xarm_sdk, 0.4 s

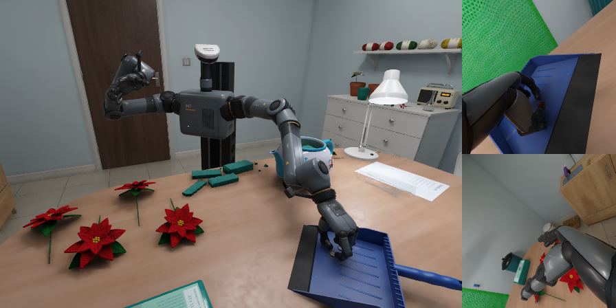R 543 -55 376, 57 81 -15, 77 -59 -25, 96, tips 17 -13 122, 29 106 124, 6 107 125, -18 107 121. L 682 681 8, 13 13 -98, -70 -69 -18, 8, tips 17 -28 107, 25 -62 109, 6 -44 65, -13 -42 58. Camera 1214 577 477, -87 -32 -38, -35 94 2
right.set_servo_cartesian([543.3, -55.0, 376.1, -121.1, -72.8, -5.0])
right.set_gripper_position(850)
right.move_thumb(16.8, -12.7, 121.9)
right.move_index(29.1, 105.9, 123.5)
right.move_middle(5.6, 107.0, 124.6)
right.move_ring(-18.0, 106.8, 121.1)
left.set_servo_cartesian([681.6, 680.8, 8.0, -169.5, 0.0, -45.3])
left.set_gripper_position(71)
left.move_thumb(17.2, -28.4, 107.1)
left.move_index(25.3, -61.7, 109.3)
left.move_middle(5.6, -44.1, 65.2)
left.move_ring(-13.5, -42.2, 57.9)

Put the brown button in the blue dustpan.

right.set_servo_cartesian([543.1, -55.1, 376.4, -121.1, -72.8, -5.1])
left.set_servo_cartesian([674.2, 676.1, 59.5, -164.6, -0.3, -45.3])
left.set_gripper_position(271)
left.move_thumb(17.2, -10.7, 113.7)
left.move_index(27.1, -81.3, 113.8)
left.move_middle(5.6, -43.5, 73.0)
left.move_ring(-13.4, -40.6, 64.1)
